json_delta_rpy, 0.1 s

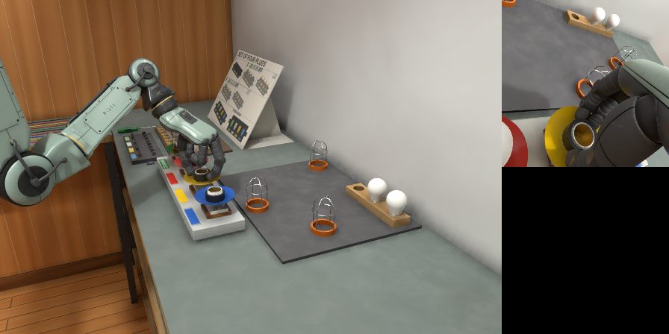R 457 219 89, 1 1 -100, 87 -49 0, 38, tips 19 27 149, 31 84 150, 8 84 150, -14 51 67. Base. Camera 419 -762 512, 15 91 -39, 98 -17 -3

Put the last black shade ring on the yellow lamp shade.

{"arm": {"position": {"x": -0.3, "y": -0.3, "z": 0.3}, "rotation": {"roll": 0.1, "pitch": 0.1, "yaw": 7.0}, "grip": 0.34}}
